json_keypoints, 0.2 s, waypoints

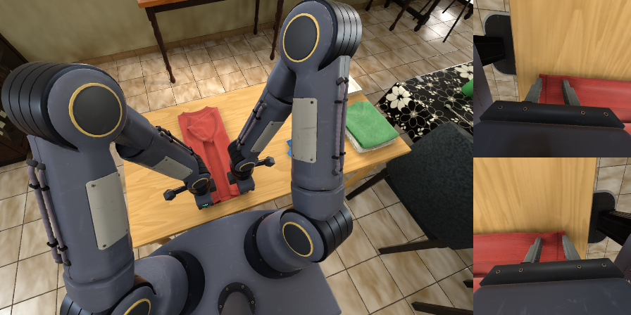R 286 -128 19, 0 0 -100, -100 0 0, 41. L 282 6 17, 0 0 -100, 100 0 0, 40. Base. Camera 34 -22 726, 45 -16 -88, -33 -94 0
{"right": {"points": [285.5, -127.5, 138.8, 316.1, -127.6, 18.8, 255.0, -127.7, 18.8]}, "left": {"points": [282.0, 6.1, 137.5, 312.5, 6.3, 17.6, 252.3, 6.2, 17.4]}, "base": [0.0, 0.0, 0.000]}

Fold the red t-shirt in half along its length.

{"right": {"points": [285.6, -127.6, 135.9, 316.6, -127.8, 15.9, 254.6, -127.8, 15.9]}, "left": {"points": [281.8, 6.3, 134.7, 312.4, 6.4, 14.8, 252.2, 6.2, 14.6]}}
